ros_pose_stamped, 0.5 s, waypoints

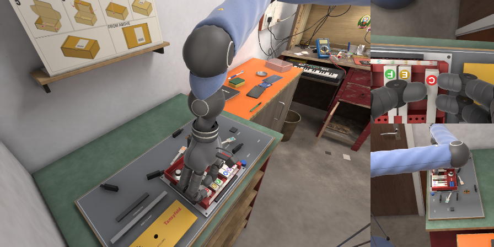R 689 -4 66, -1 12 -99, 44 89 10, 11, tips 0 -19 159, 15 15 161, -15 15 160. Camera 629 293 524, 25 -75 -60, -96 -29 -4
pose: {position: {x: 0.6885, y: -0.0039, z: 0.0660}, orientation: {x: -0.227, y: -0.972, z: -0.058, w: 0.019}}
gripper: {position: 0.0110}
thumb: {thumb_x: 0.0000, thumb_y: -0.0186, thumb_z: 0.1585}
index: {index_x: 0.0152, index_y: 0.0149, index_z: 0.1605}
middle: {middle_x: -0.0152, middle_y: 0.0150, middle_z: 0.1604}

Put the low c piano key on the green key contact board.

pose: {position: {x: 0.6891, y: -0.0038, z: 0.0542}, orientation: {x: -0.227, y: -0.972, z: -0.058, w: 0.020}}
gripper: {position: 0.0000}
thumb: {thumb_x: 0.0000, thumb_y: -0.0148, thumb_z: 0.1567}
index: {index_x: 0.0152, index_y: 0.0124, index_z: 0.1590}
middle: {middle_x: -0.0152, middle_y: 0.0119, middle_z: 0.1591}
